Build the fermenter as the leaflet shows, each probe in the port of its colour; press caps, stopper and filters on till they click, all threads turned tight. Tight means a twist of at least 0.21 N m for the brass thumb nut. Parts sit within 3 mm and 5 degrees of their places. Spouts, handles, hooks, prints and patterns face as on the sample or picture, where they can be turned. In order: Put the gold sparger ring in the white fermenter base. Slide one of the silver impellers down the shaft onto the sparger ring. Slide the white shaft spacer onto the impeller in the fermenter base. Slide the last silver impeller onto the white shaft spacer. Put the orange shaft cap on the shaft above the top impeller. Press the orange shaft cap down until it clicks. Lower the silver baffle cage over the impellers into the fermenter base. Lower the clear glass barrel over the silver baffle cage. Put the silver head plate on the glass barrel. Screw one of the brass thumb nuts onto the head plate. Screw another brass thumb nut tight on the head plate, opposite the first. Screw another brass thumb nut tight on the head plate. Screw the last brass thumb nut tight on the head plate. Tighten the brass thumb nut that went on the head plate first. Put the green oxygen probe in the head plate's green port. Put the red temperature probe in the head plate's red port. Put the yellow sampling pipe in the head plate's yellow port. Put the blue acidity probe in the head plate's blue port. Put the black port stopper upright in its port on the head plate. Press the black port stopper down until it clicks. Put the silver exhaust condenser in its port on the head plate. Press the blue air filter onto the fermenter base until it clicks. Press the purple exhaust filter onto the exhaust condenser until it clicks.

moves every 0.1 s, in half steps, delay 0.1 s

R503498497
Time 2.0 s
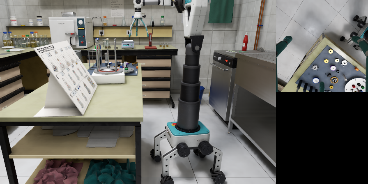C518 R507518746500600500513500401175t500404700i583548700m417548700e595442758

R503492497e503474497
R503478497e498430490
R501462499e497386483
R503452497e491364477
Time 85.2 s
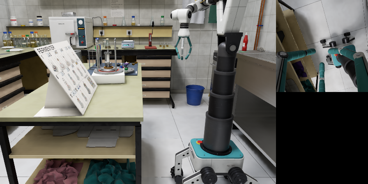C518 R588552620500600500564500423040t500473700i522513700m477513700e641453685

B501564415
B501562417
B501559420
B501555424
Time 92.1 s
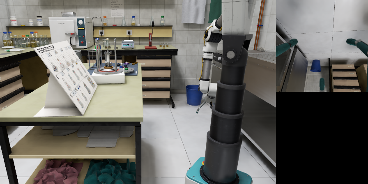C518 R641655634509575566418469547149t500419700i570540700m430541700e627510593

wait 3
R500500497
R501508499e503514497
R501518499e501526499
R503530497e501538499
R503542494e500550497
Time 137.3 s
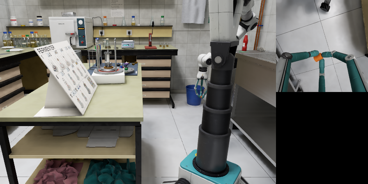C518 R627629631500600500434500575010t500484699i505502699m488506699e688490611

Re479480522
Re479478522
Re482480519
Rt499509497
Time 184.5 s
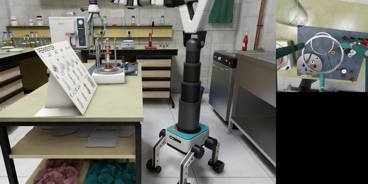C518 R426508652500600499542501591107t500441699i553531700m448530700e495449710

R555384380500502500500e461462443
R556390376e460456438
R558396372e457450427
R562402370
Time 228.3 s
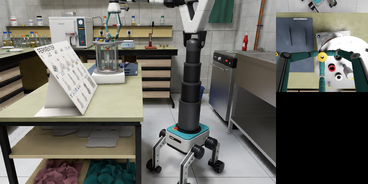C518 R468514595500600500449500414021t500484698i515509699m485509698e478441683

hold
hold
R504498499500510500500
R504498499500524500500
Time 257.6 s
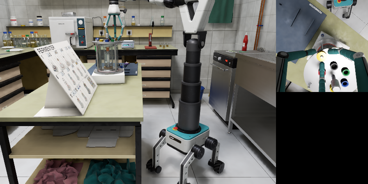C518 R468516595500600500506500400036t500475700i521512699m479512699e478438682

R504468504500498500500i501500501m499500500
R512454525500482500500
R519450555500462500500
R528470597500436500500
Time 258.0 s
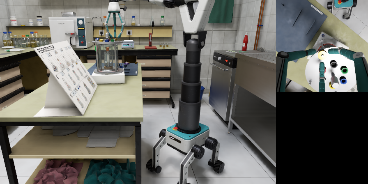C518 R468511596500600500510500401038t500475700i522513700m478512699e479437683

R536502630500414500500
R542532649500402500500
R543548656500396500500
R543556654501396501500
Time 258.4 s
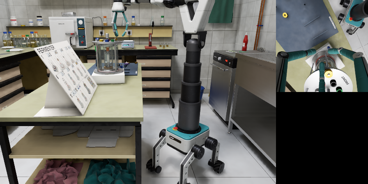C518 R473512617500600499554500416038t500475700i522512700m478512699e488442701

R543560651501396501500
R545562649503398500500e646570622
R545564649503398500500e660568611
R543566648503398500500e668562597
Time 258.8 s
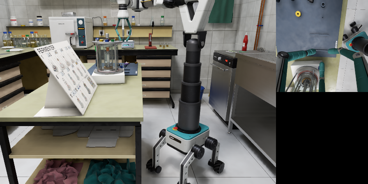C518 R480522642500600499591500458038t500475700i522512700m478512699e508453723

R542568647500398500500e678554581
R542568647500398500500e682544565
R542568649500400500500e682530551
R542570649501400501500e673512537
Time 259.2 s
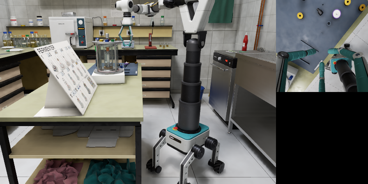C518 R487533666500600499599500514038t500475700i522512700m478512699e536463737

R542570649501400501500e659500523
R542570647501398501500e646490513
R540572645501398501500e627478507
R540574645501398501500e598434506
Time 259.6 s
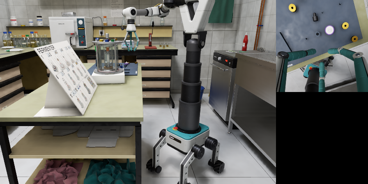C518 R493545690501600499577500564038t500475700i522512700m478512699e563464742

R539574644501400501500
R536572635501408501500e520376503
R530566618501418501500e492386500
R524554590501438501500e467398499
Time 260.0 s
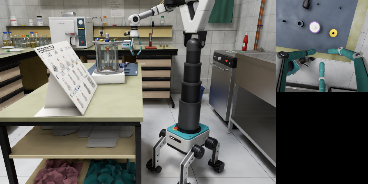C518 R500558713501600499533501594038t500475700i522512700m478512699e577453742

R515540559501458501500e472452498
R507522530501478501500
hold
R501502501500496500500
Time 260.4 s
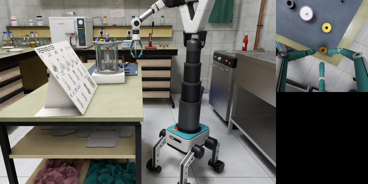C518 R502564723500600500510500600038t500475700i522512700m478512699e573440742

hold
hold
hold
hold
hold
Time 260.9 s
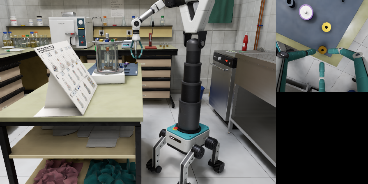C518 R502565724500600500509500600038t500475700i522512700m478512699e573440742

hold
R497498494
R496498493
hold
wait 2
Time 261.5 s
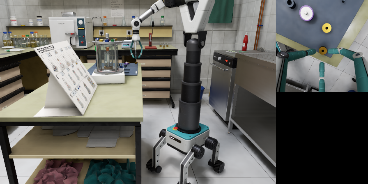C518 R502565723500600500509500600038t500475700i522512700m478512699e573440742

R501512499
R500526500
R499546501500498500500
R497554500e472536503
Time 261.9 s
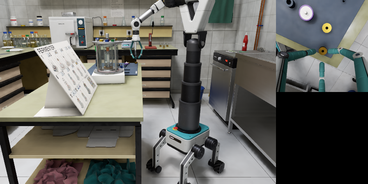C518 R502566723501600500509500600038t500475700i522512700m478512699e572441742

R500550500e477534503
R501538499e482532502
R501520499
hold
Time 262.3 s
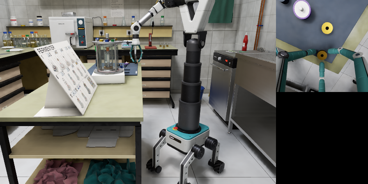C518 R502575724501600499508501600038t500475700i522512700m478512699e569445743

hold
Rt500503500i496498500m502499500
Rt500506500i495497500m504498500
Ri495497500m504498500
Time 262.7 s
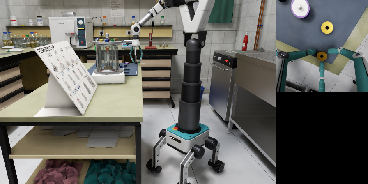C518 R502576724500600499508500600037t500475700i521512700m478512699e568446743

Rt500506500i495497500m504498500
Rm504498500
Rt500502499i498499499m501500500
Rt500506498i491495497m507496498
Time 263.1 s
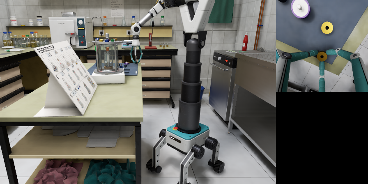C518 R502576724500600499508501600025t500482700i516510700m483510699e568446743

Rt500510496i486491494m512493495
Rt500512496i483489493m515491494
Rt500512496
hold
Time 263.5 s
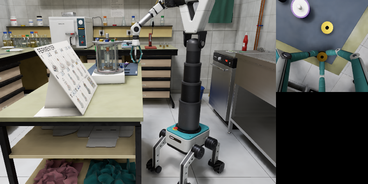C518 R502576724500600499508500600022t500483699i515509699m484509699e568446743

Rm514492495
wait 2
R497490486501496501500
R491478472501490501500
R481460442500478500500
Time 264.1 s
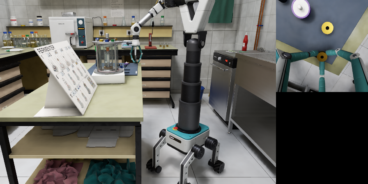C518 R501575723500600500507500600022t500483699i515509699m484509699e568446743

R472444414501466499500e462486499
R460430386501454499500e442488497
R453424368501448499500e429492495
R451420358499444499500t500513496i482488493m516491494e416496491
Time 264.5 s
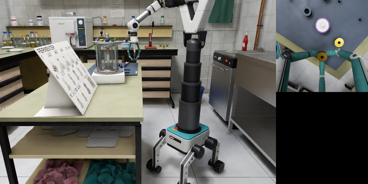C518 R496567710500600500488500599022t500483699i515509699m484509699e564443742

R450420354499442499500t500515495i480487491m519490493e408502489
R451420352499442499500t500517494i478486490m521488491e399510483
R451422352500440500500e389516476
R451422352500440500500e381518468
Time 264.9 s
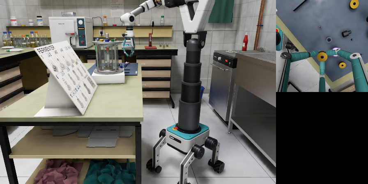C518 R488554687501600500457500590021t500484699i515509699m485509699e550442741

R450422354500440500500t500516495i477486490m520488492e376522461
R450422354499442499500e372526448
R450422354499442499500
R451424352499442499500
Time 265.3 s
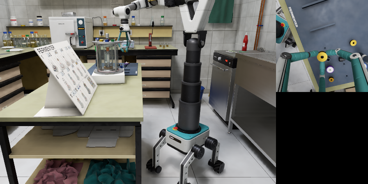C518 R479542663501600500430500571021t500484699i515509699m485509699e530446735

R451422352500440500500
R451422352500440500500
R453422354500440500500e377512397
R453424354499442499500e384506390
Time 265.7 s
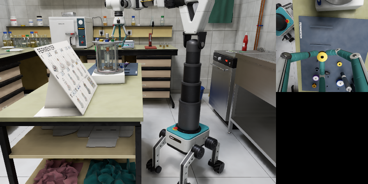C518 R471530640502600501410501544021t500484699i515509699m485509699e508450722

R453424354499442499500e392496381
R453424354499442499500
R451422355499440501500
R453422356499440501500
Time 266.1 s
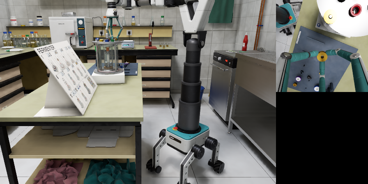C518 R462518616503600501401503512021t500484699i515509699m485509699e488451703

R454422355499440501500
R454426355499440501500
R453430351499440501500e454472352
R451442349497438500500e464468348
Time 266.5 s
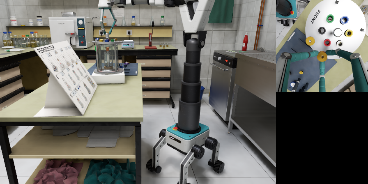C518 R454506593502600501402502478021t500484699i515509699m485509699e476448679

R451458349497438500500
R456496365499444501500
R464530387499454501500
R478550428499470501500
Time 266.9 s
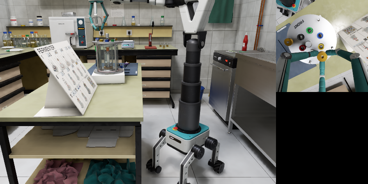C518 R445501569503600501415503447021t500484699i515509699m485509699e471444654

R490550462499484501500
R497532489
R503514497t500510497i484490493m513491495
hold
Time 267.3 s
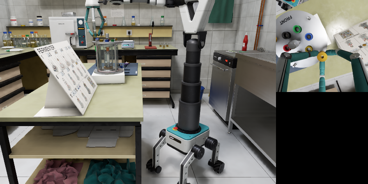C518 R443509562503600501421503439021t500484699i515509699m485509699e470447645

hold
Ri484490494
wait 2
R504498501
R506498503
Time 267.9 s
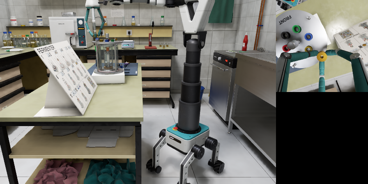C518 R443509562502600501421502439022t500483699i515508699m484509699e470447645

R507498504
hold
R507496501
hold
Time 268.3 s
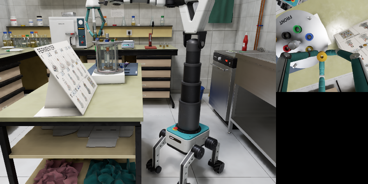C518 R443509563502600501421502439022t500483699i515508699m484509699e470447646

hold
hold
R503498500499490501500
R503500500500480503500
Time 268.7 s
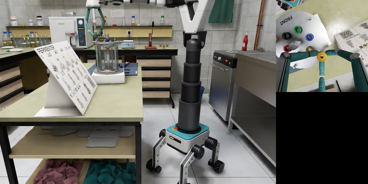C518 R443509563502600501421502439022t500483699i515508699m484509699e470447646

R503506500499468504500
R503510500499464504500
R503516500499472504500m514493495
R503518500499484501500
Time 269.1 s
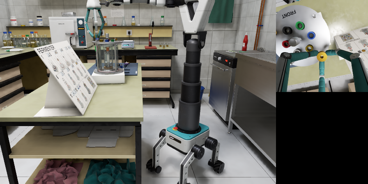C518 R443510562500600500432501427022t500483699i515508699m484509699e470447646

R503522500
R503520500
R503516500
hold
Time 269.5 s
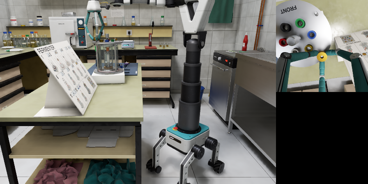C518 R443514563500600500435500424022t500483699i515508699m485509699e470449647

hold
hold
hold
R504496499500510500500
R504496499500524500500
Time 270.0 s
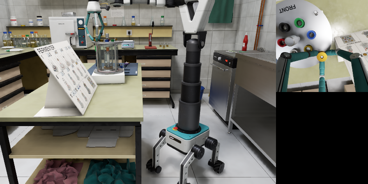C518 R443515563500600500435500424022t500483699i515508699m485509699e470450647

R504496499500550500500
R504498499500576500500
R504498499501604501500
R501496499501626501500
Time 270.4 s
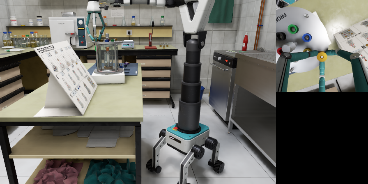C518 R443515563500600500416500446022t500483699i515508699m485509699e470450647

R501496499500638500500t500512497i482488493m517490494
R501496499500644500500t500514496i480487492m518488493
R501496499499646501500t500517494i478487490m520487491
R501496499500648500500
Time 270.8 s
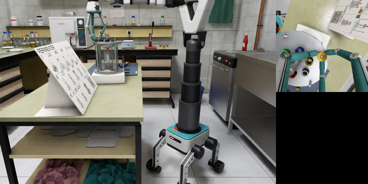C518 R443515563501600500402501518022t500482699i515507699m485509699e470450647

R501496499500648500500e500496503
R501496499500648500500
R501494499501648501500
R503496500501648501500
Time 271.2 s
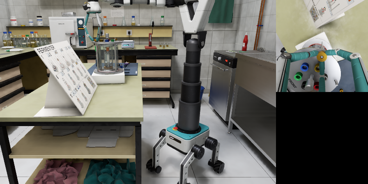C518 R442515563501600500447500585021t500483699i515508699m485509699e470450647

R503496500501648501500
R501496501499648501500
R501496501499648501500
R501496501499648501500
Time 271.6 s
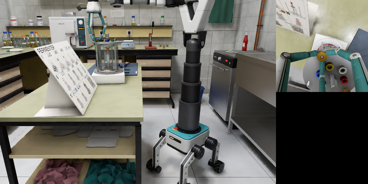C518 R442515563501600500526500597021t500483699i515508699m485509699e470450647

R501496501500648500500
R503496500500648500500
R504496501500648500500t500515495i477487490m520486491
R504496501500648500500
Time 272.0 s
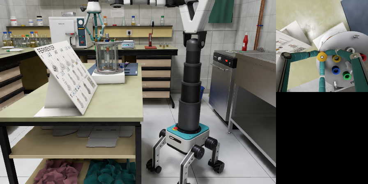C518 R442515563500600499589500546021t500484698i515508699m485510699e470451648

R504496501500648500500
R504496501501648499500e500496500
R504496501501648499500
R504496501500648500500
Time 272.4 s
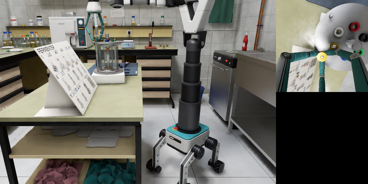C518 R443515563500600499594500467021t500483699i515508699m485509699e470452648

R506496500500646500500
R506496500500644500500
R504496499500632500500
R504496499500616500500
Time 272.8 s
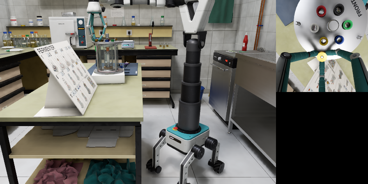C518 R443515563500600500540500409021t500483699i515508699m485509699e470451648

R504496499500586500500
R503496500500560500500
R503496500500534500500
Rt501510498i484492494m513491495
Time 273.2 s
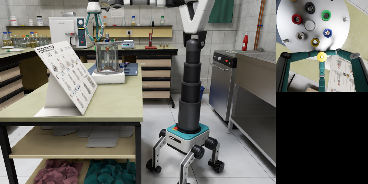C518 R443515563500600500493500400021t500483699i515508699m485509698e470452647

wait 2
R504496501t501511497
hold
Rt500506498i492496497m507495497
Rt500499500i500499500m501500500
Ri501500500m499500500
Rt500498500i501500500m499500500
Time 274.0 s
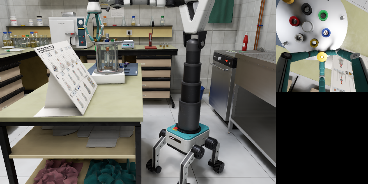C518 R443515563500600500489500401024t500482699i516509699m484510699e470452647

Rt500498500i501501500m498500500
Rt500497500i502501500m498501500
Rt500495500i504502500m496502500
Ri503502500
Rm498501500
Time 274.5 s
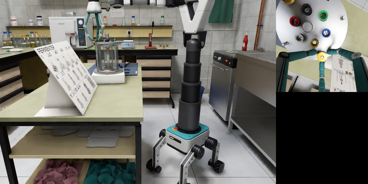C518 R443515563500600500489500401033t500477699i520511699m480511699e470452647

Ri501501500
R504496499500494500500
R504496499500484500500
R504496499500464500500
R503498500500438500500
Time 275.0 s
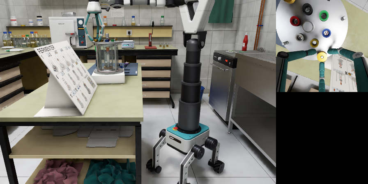C518 R443515563500600500492500400036t500475699i521512700m479512699e470452647

R503498500500410500500
R503498500501384501500
R503498500501366501500
R503496500500358500500
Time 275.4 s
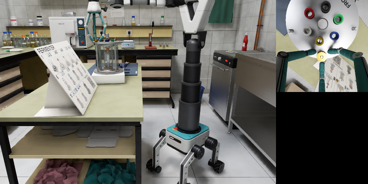C518 R443515563500600500534500406036t500475699i521512700m479512699e470452647

R503496500500354500500
R503496500500354500500
R503498500500352500500
R503498500500352500500e500494500
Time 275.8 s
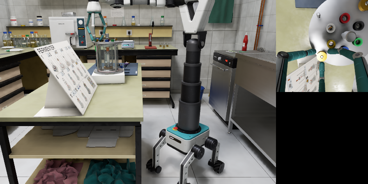C518 R443515563500600500591500459036t500475699i521513700m479512699e470452647

R501498501500352500500i503495500
R501498501499352501500
R504498501499352501500
R504496499499352501500
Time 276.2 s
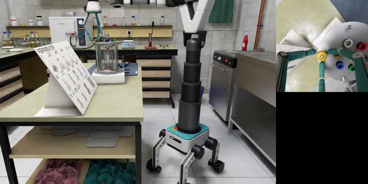C518 R443515563500600500592500539036t500475699i521512699m479512699e470451647

R504496499500352500500i500501500
R503496500500352500500
R503498500500352500500
R503498500500352500500
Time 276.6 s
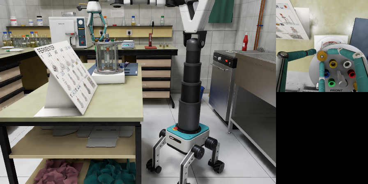C518 R443515563500600500533500594036t500475699i521512699m479512699e470451647

R503496500500352500500
R504496499500352500500
R503496500500352500500m500501501
R503498500500352500500
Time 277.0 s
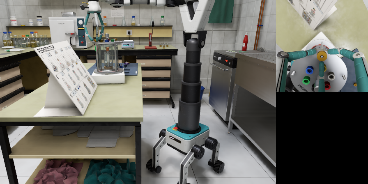C518 R443515563501600500453500588035t500475699i521512699m479511699e470451647

R503498500500354500500
R503498500500354500500
R504496499500354500500
R503496500500352500500e500494503
